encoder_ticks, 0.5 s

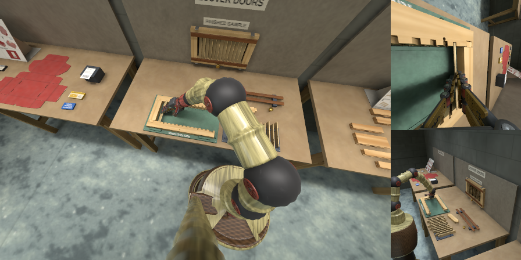R joints -35 16 56 73 84 36 -38, 492 519 42, 0 71 -70, -1 70 71, 5. Torso joints 267. Base. Head 11 66. Camera 36 208 846, 40 7 -91, 19 -98 0
1653,2229,2683,2884,3004,2461,1613,5,267,0,0,2048,2170,2798

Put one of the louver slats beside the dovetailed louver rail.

1651,2233,2684,2879,3007,2460,1612,0,267,0,0,2048,2170,2798
